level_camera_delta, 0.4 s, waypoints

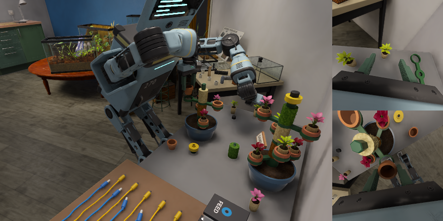R 105 404 935, 0 100 0, -82 0 -58, 48. L 501 547 1015, 55 64 54, 70 1 -72, 63. Base. Camera 1373, -1 50 86, 100 2 0

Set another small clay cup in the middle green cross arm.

R503505505501500500497 L505533505508489492500 B500500500
